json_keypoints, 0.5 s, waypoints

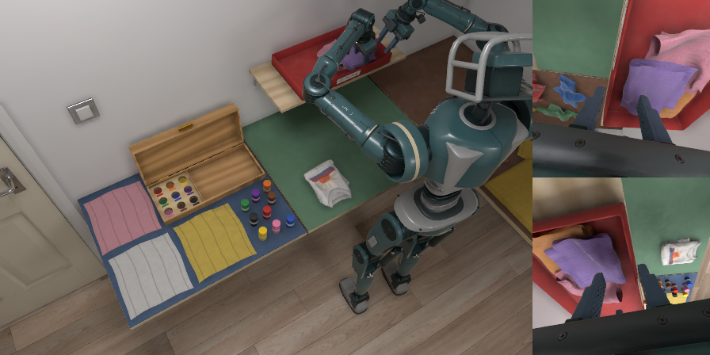R 554 -48 449, 9 32 -94, -98 -15 -15, 44. L 537 55 446, 17 -28 -95, 98 15 13, 44. Base. Camera -501 871 1570, 50 -21 -84, -37 -93 2
{"right": {"points": [542.9, -87.1, 561.8, 585.4, -43.7, 453.5, 522.6, -53.1, 444.1]}, "left": {"points": [516.4, 88.3, 559.2, 568.1, 59.6, 450.0, 505.0, 50.0, 441.6]}, "base": [0.0, 0.0, 0.000]}

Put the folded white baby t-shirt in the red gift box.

{"right": {"points": [419.4, -87.0, 560.9, 454.9, -52.8, 446.9, 390.9, -54.9, 444.4]}, "left": {"points": [416.1, 86.4, 559.3, 452.3, 55.4, 444.6, 387.9, 53.6, 442.9]}, "base": [0.1, -0.1, 0.000]}
